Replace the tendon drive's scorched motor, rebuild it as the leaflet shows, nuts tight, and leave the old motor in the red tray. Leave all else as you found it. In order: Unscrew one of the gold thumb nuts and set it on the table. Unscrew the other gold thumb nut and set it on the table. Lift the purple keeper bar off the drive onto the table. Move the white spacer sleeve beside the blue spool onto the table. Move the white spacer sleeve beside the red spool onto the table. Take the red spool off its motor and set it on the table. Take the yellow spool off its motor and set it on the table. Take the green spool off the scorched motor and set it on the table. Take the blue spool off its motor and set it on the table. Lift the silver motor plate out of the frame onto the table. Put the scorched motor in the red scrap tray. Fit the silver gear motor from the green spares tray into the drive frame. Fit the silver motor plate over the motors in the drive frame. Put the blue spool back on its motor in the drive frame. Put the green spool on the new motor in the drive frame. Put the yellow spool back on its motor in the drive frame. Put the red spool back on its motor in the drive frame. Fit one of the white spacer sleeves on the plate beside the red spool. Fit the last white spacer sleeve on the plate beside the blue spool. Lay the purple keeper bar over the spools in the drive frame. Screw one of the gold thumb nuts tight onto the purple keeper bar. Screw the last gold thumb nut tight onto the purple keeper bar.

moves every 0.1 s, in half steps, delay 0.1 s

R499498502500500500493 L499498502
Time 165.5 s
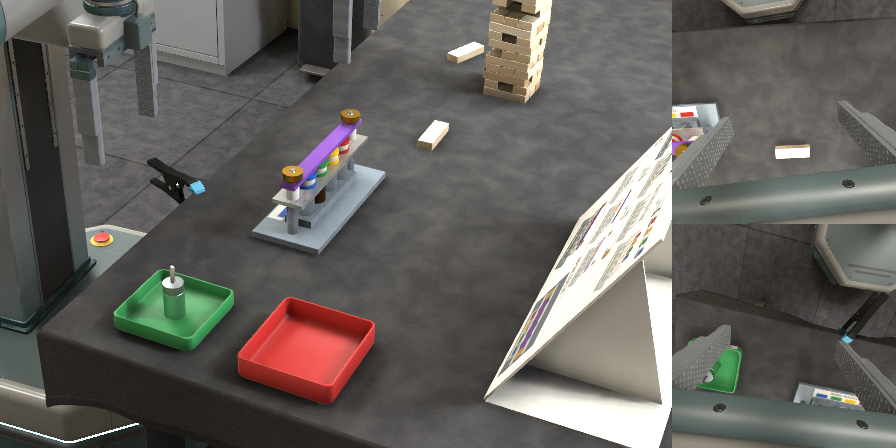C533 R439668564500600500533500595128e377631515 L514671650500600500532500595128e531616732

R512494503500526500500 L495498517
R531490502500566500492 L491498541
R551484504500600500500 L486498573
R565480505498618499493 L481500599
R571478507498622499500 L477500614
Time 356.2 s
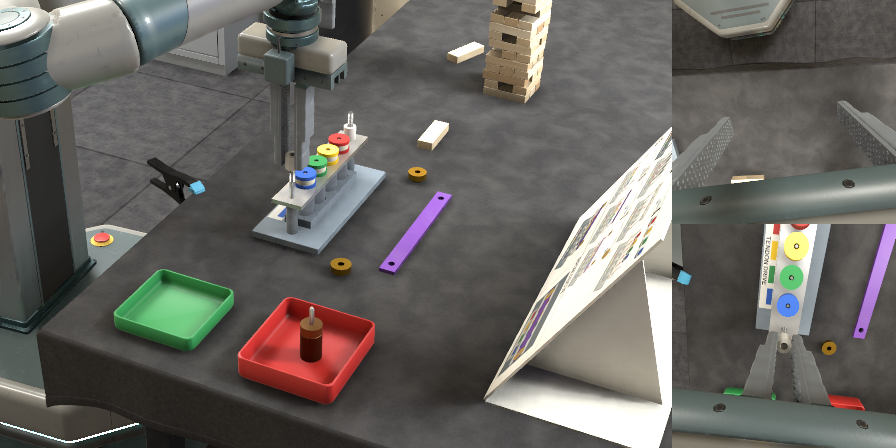C533 R493677566500600500590500457017e421622521 L507671682500600500532500595128e527617764

R499508502500538500500
R498508501500528500500
hold
hold
hold
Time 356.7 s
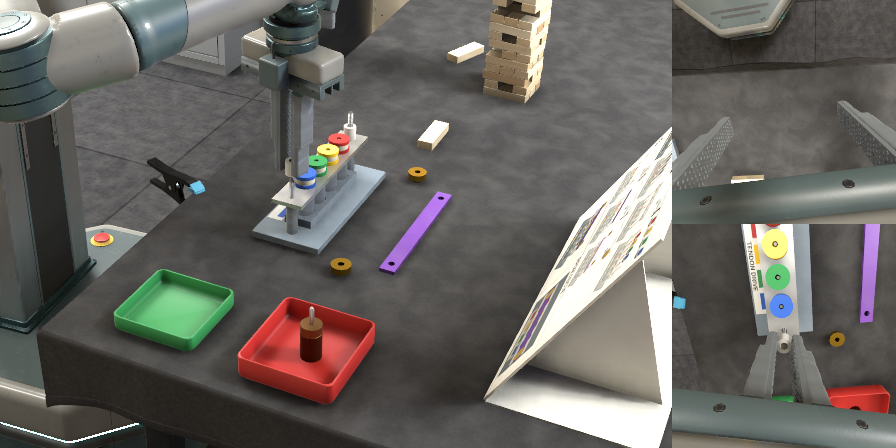C533 R493679566500600501578500438017e421623521 L508671682500600500532500595128e527617764

R499516502
R499534502
R499546502
R498542499
R498530499
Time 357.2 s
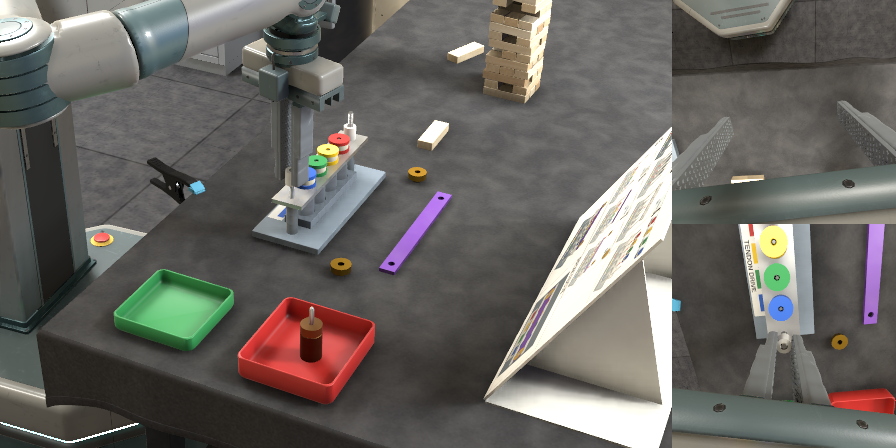C533 R493684566500600500578500438017e421625521 L507671682500600500532500595128e527617764

R498518501
R498508501498500499500
hold
hold
R500500500500500500517
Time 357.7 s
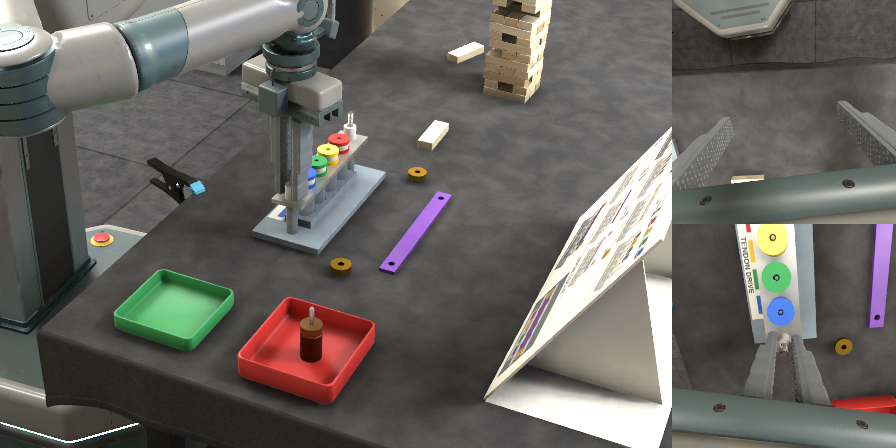C533 R493688566500600500578500438017e420627521 L507671683500600500532500595128e527617764

hold
hold
hold
R497494503
R497476503
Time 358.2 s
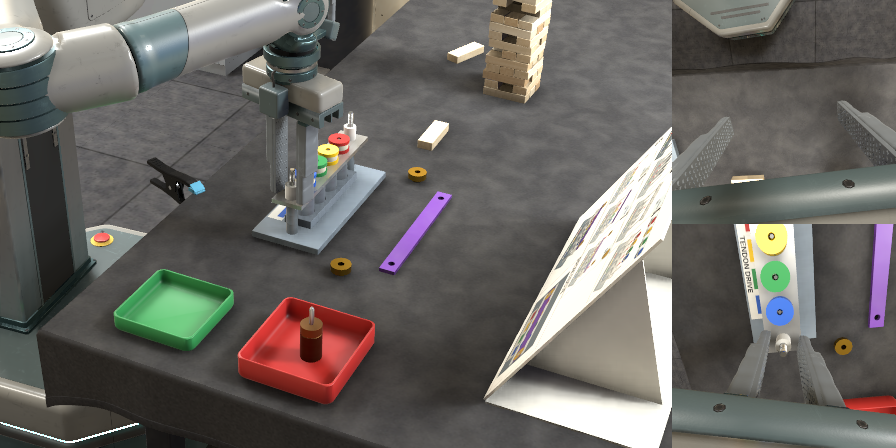C533 R493688565500600500578500438034e420628521 L507671682500600500532500595128e527617764

R498452501
R499426502
R501412502e511458505
R513424506500496500500
R531448508500492500500
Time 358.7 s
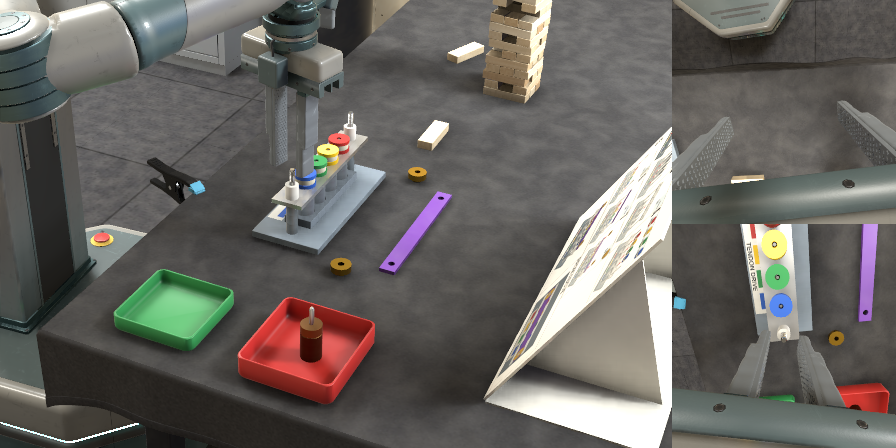C533 R493676565501600500578500438034e421623521 L507671682500600500532500595128e527617764

R560488515499488502500
R585520517500486500503
R600542521498486499500
R604554522498486499500
R604558522498486499500
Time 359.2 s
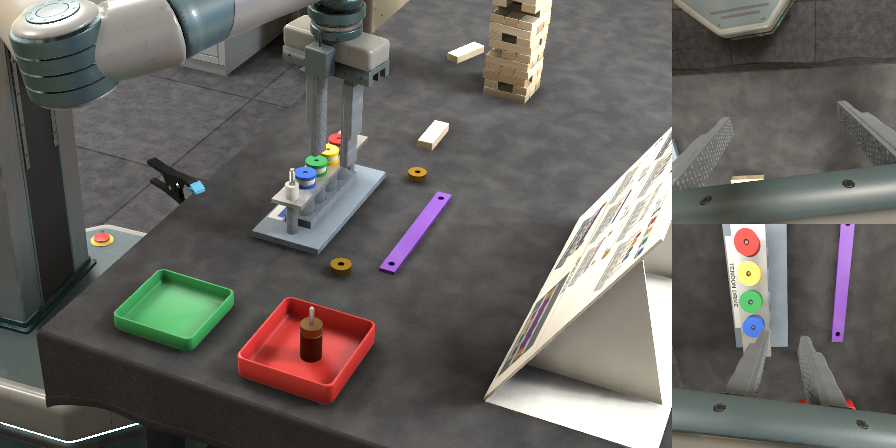C533 R508677569500600501584501445037e433621526 L508671682500600500532500595128e527617764

R602560522499486498500
R600558521499486498500
R596554520499486498500
R583546516499486498500
R565534514499488498500
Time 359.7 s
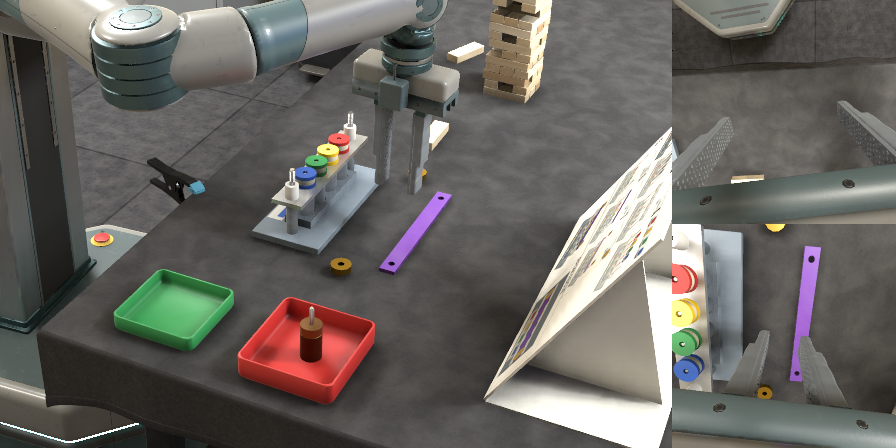C533 R530689573499600500589501454037e451627538 L508671683500600500532500595128e527616764

R537520508
R517508505501496498500
hold
hold
hold
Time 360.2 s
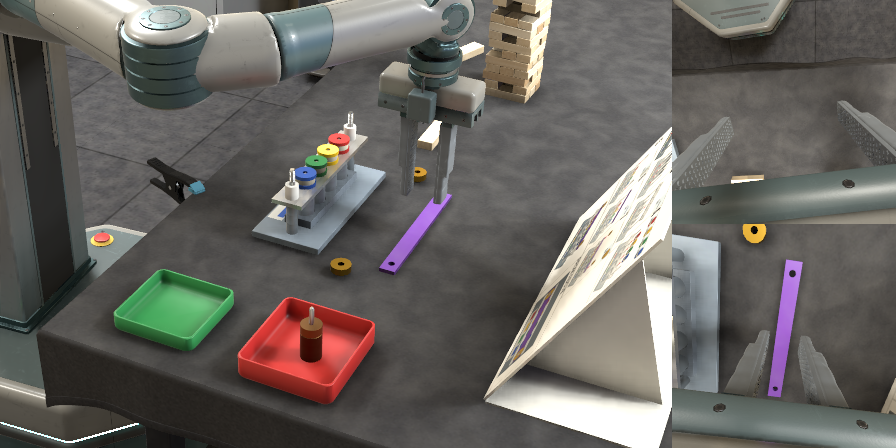C533 R537693574500600500591500459037e458629543 L507671683500600500532500595128e527616764

R498514499
R498530499
R496548499
R498552499
R498548501e499518502
R498536501e501512502
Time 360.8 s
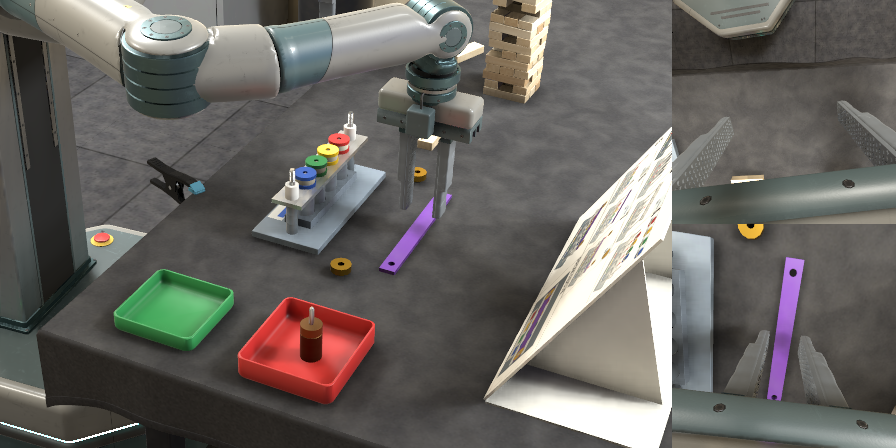C533 R537700574500600500591500459037e457633543 L508671683500600500532500595128e527616764

R499522502e505510505
R499512502
R499506502
hold
hold
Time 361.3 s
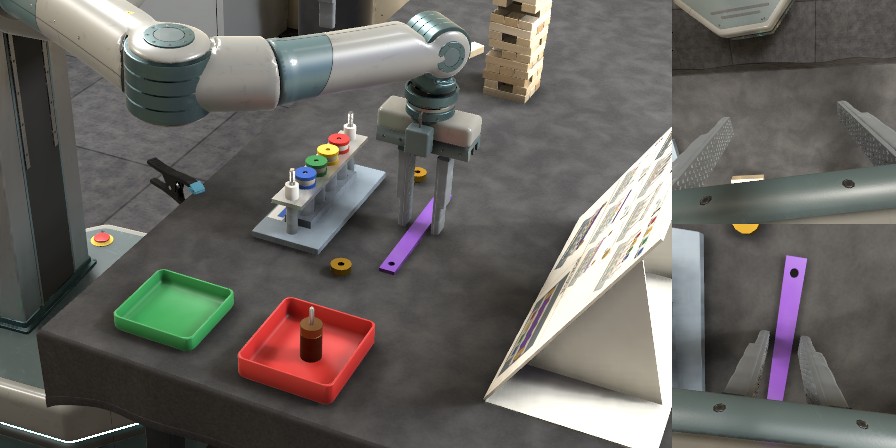C533 R537705574500600500591500459037e457635543 L508671683500600500532500595128e527616764

R498498499499500498463
hold
hold
R498498501500500500500
hold
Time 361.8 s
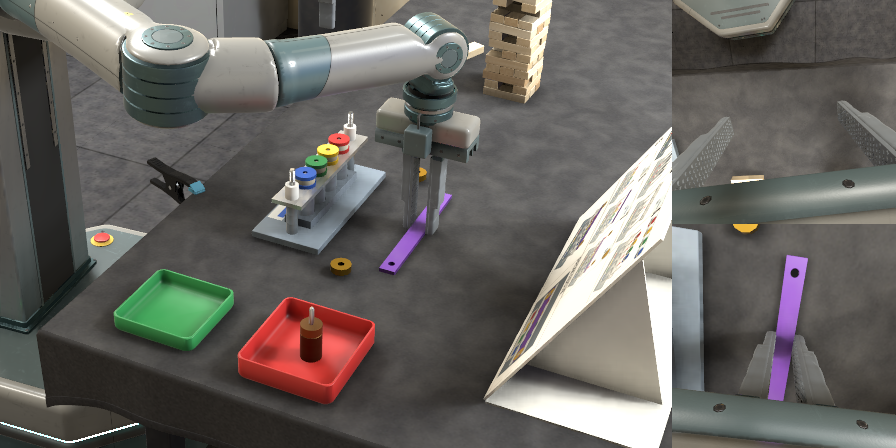C533 R537706574500600500591500459021e457635543 L508671683500600500532500595128e527616764

hold
R495476503
R488454505
R469426514
R446414524
R426410534
R415412539
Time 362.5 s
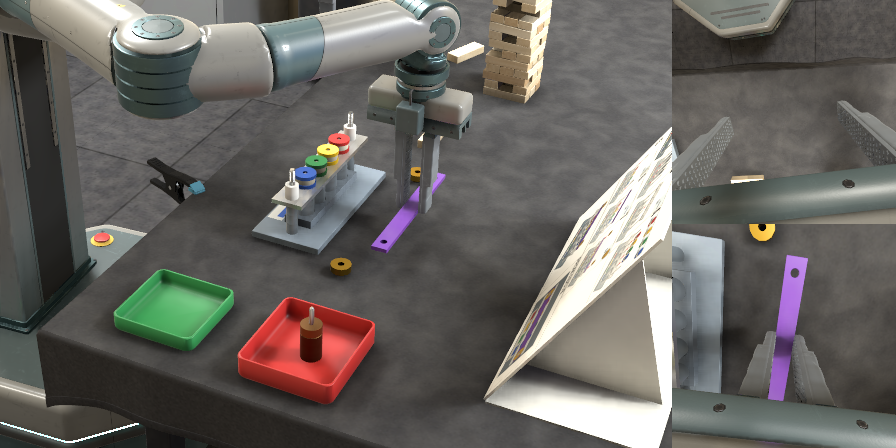C533 R533696576501600500591499459021e454630541 L508671683500600500532500595128e527616764

R410418542
R405422542
R403430544
R407442543
R425468533
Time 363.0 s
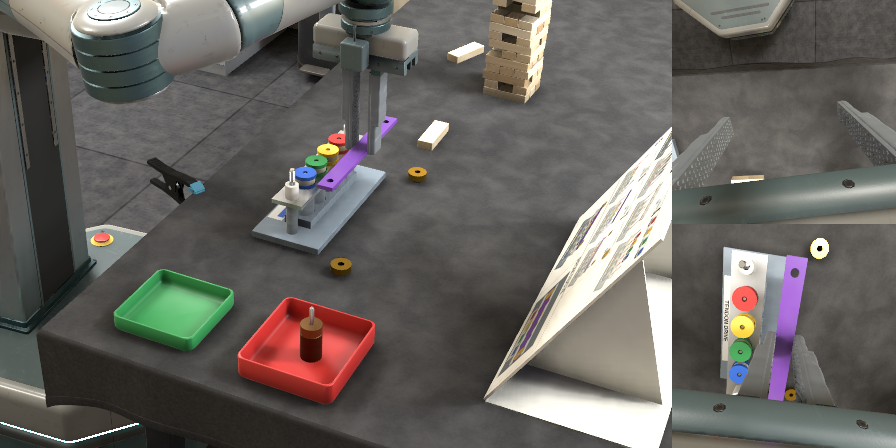C533 R514679585502600499591498459021e446623534 L507671683500600500532500595128e527616764

R448494523e486492492
R472510513
R488512507
R497506503
hold
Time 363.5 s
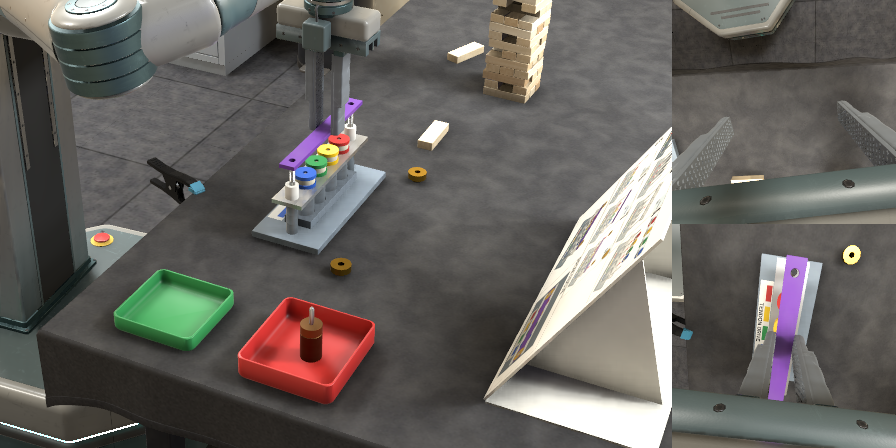C533 R503677589501600500591499459021e442621532 L508671683500600500532500595128e527617764

R498500501
hold
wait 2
R499500502
R500504500
R500508500
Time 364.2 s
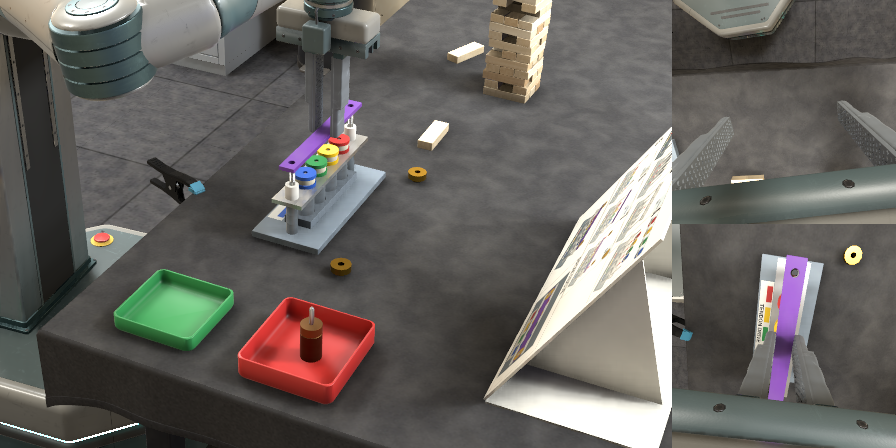C533 R503677589500600500591500459021e442621532 L507671683500600500532500595128e527617764

R498510499
R498510501
R498508501
hold
hold
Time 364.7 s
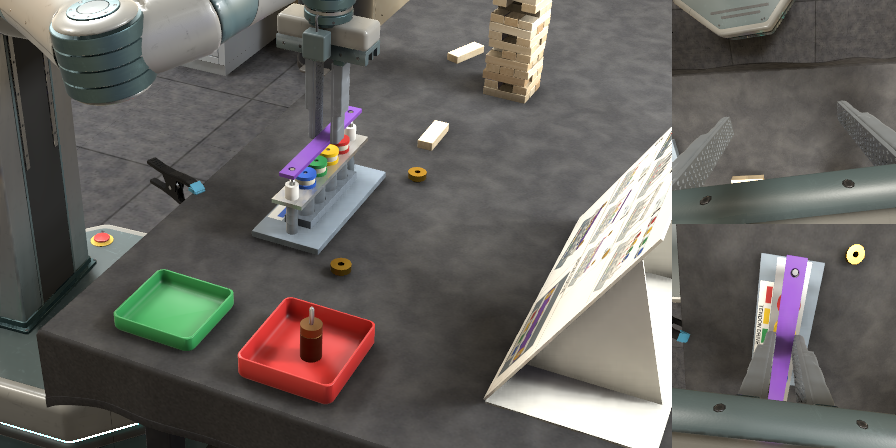C533 R503680589500600500591500459021e442622531 L507671683500600500532500595128e527617764

hold
R499510502
R499522502
R498524501
R498518501
hold
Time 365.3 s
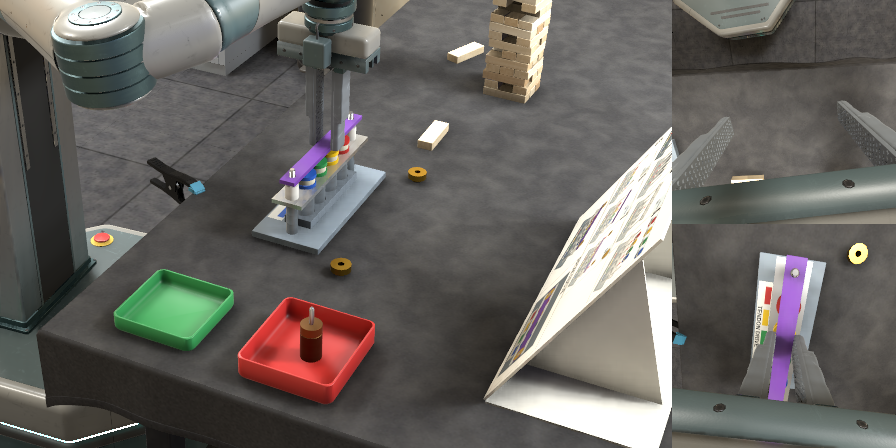C533 R504683589500600500591500459021e442624531 L508671683500600500532500595128e527617764

hold
hold
R500500500500500500517
hold
hold
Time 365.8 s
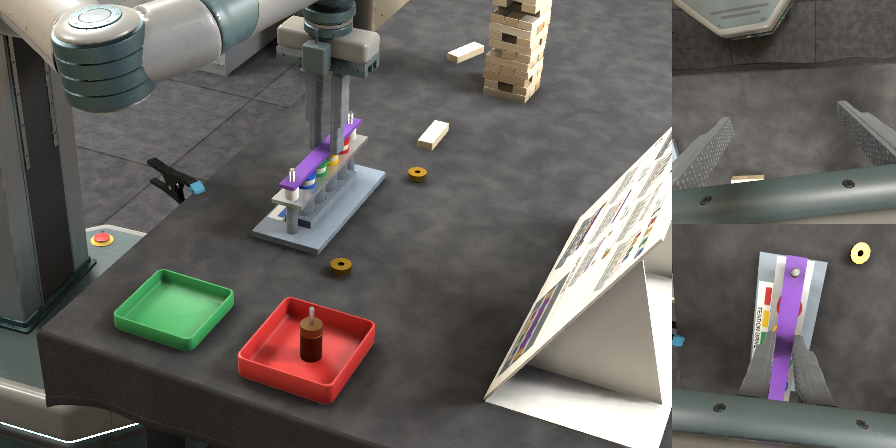C533 R503684589500600500591500459030e442625531 L507671683500600500532500595128e527617764

hold
R498488501
R498468501
R498454491500498500500
R502454471500492500500
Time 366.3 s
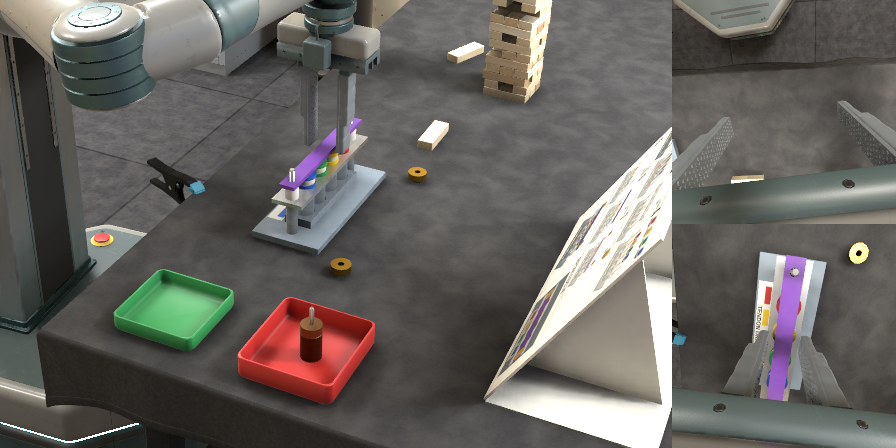C533 R504682589500600500591500459038e442624531 L508671683500600500532500595128e527617764

R506472441500488500500
R511494414500486500500
R514514396500486500500
R514530390500486500500
R514540390498486499503
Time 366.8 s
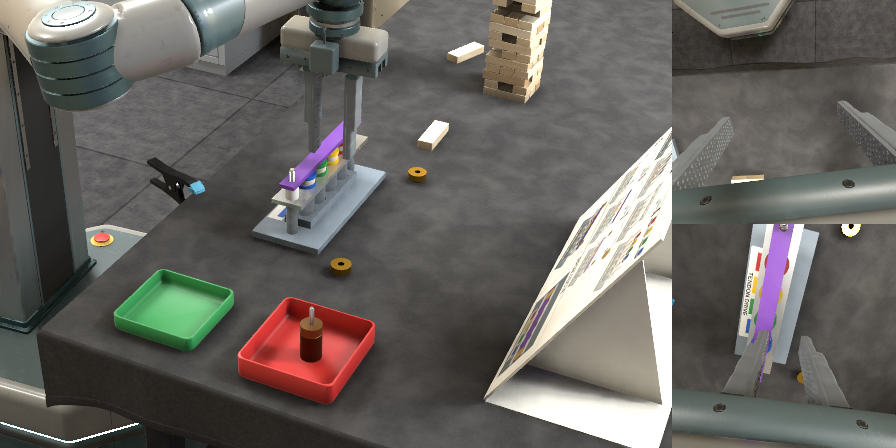C533 R506679574500600500594500467038e436623528 L507671683500600500532500595128e527617764

R513548394498486499500
R513554400498486499500e473518486
R511562406498484499500e476520489
R511564424498484499500e485524494 Le501504496
R506560448499484498500
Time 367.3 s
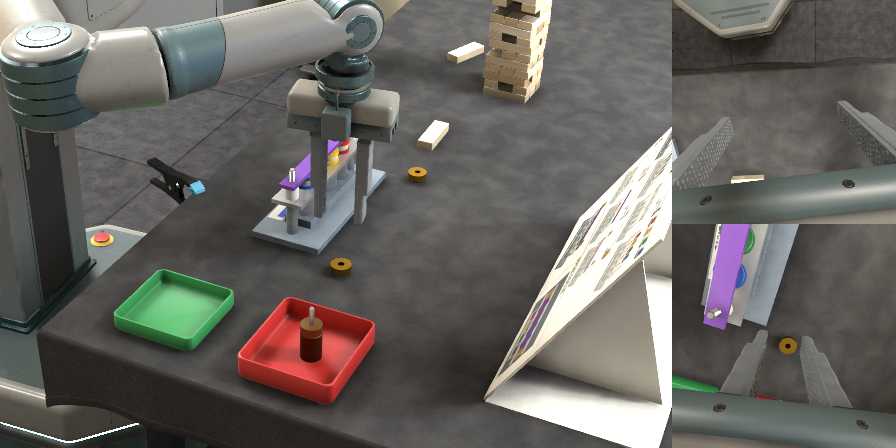C533 R509690552500600500597500478041e429627524 L507671682500600500532500595128e527617764

R504544472499488498500
R501524490
hold
hold
hold
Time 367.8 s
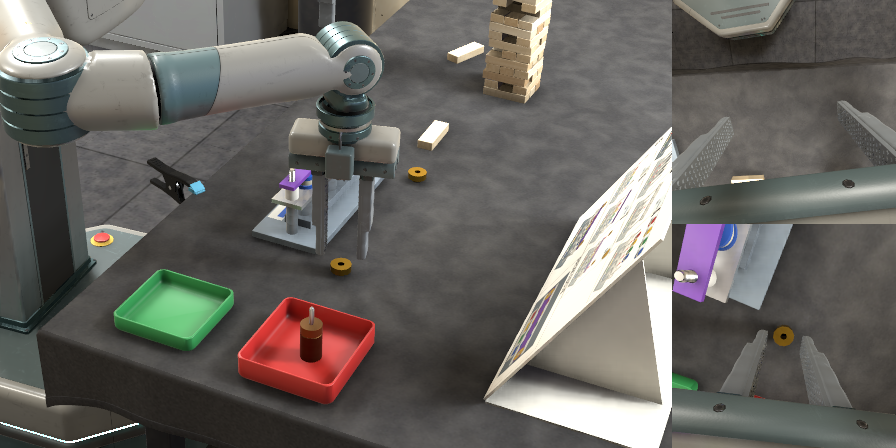C533 R510698547501600500599500484041e427631524 L507671682500600500532500595128e527617764

hold
hold
hold
R501496502
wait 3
R497512503
R495528503
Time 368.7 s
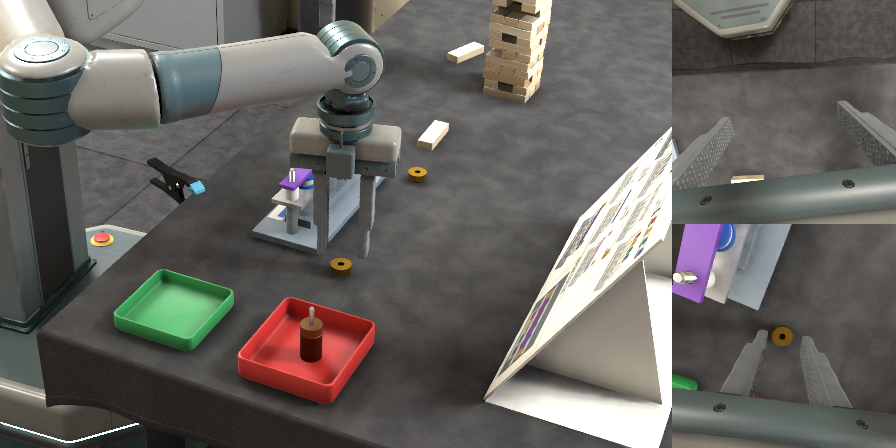C533 R510698547501600500599499484041e427631524 L507671682500600500532500595128e527617764

R495536503
R498532501
R498522501
R499512502500500500500
hold
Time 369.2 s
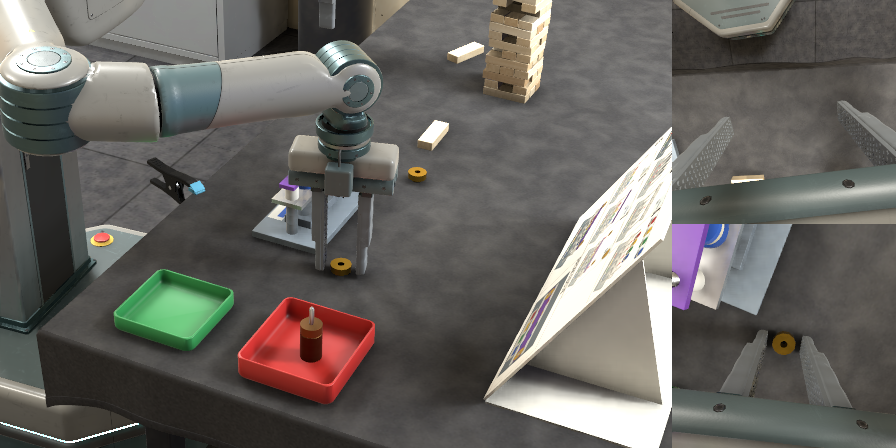C533 R510704547501600500599499484041e427634524 L507671682500600500532500595128e527617764

R499500502
hold
R498498501500500500460
hold
hold
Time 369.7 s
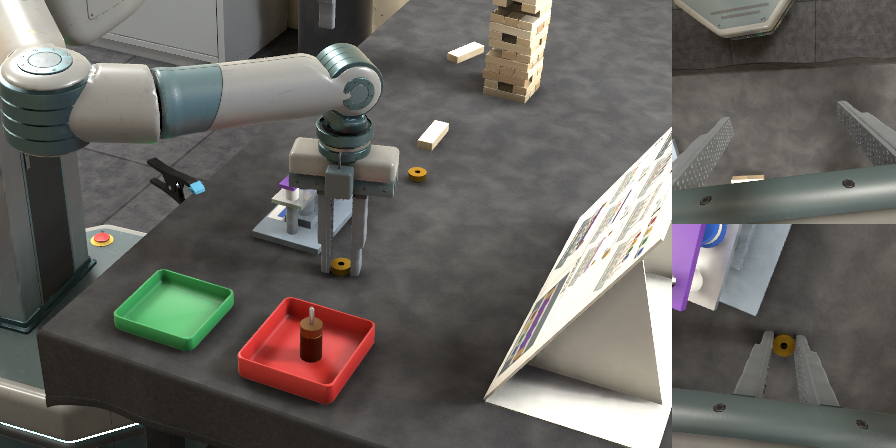C533 R510705547500600500599500484025e427634524 L507671682500600500532500595128e527617764

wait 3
R498476501500488500500
R496452505500472500500
R488426513500442500500
R479414525500416500500
R467414537499398502500
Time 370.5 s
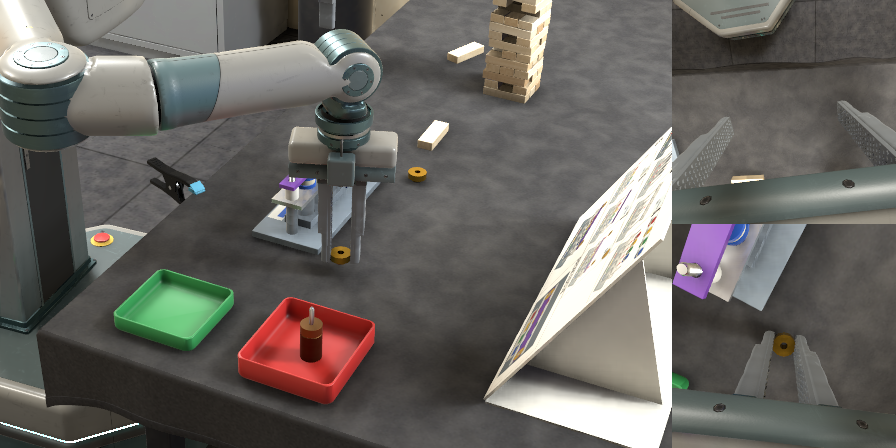C533 R509699547501600500600499499025e427632524 L508671682500600500532500595128e527617764

R461416543499392502500
R455422550499390502500e491464495 Le500502500
R452426553500390500500
R449434558500390500500
R449442558499392502500
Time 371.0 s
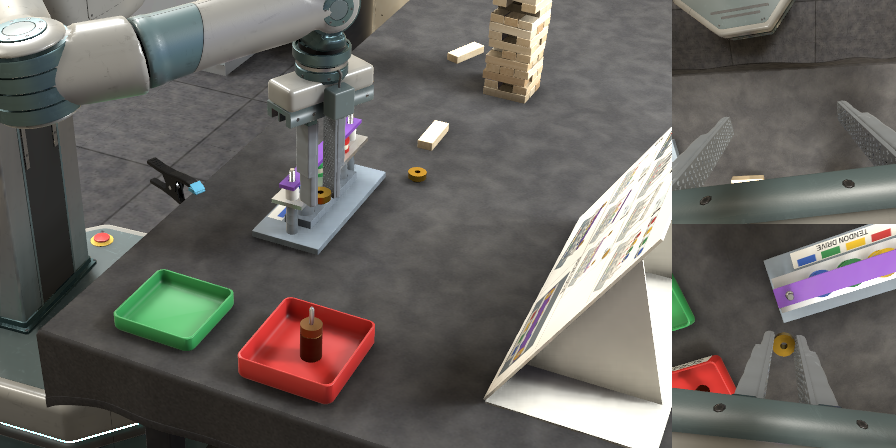C533 R501682556501600500571500570025e423624522 L507671682500600500532500595128e527617764

R455466550499402502500
R467488537499416502500
R482506520501446502500
R491510510
R497506503
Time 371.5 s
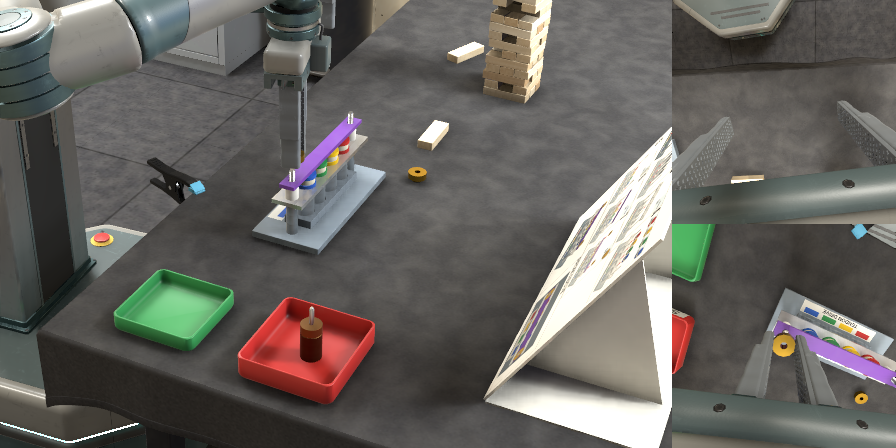C533 R493675566500600500511500599025e422623522 L507671683500600500532500595128e527617764

hold
hold
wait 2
R499502502
R499504502501502498500
R498508501501514498500
